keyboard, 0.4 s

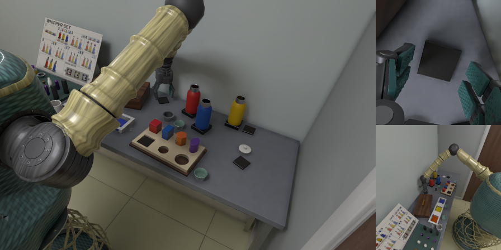R -59 720 1124, 0 100 1, 94 -1 34, 72. Base. Camera 765, 7 63 77, 99 -10 0

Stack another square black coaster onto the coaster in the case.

> a1 f21
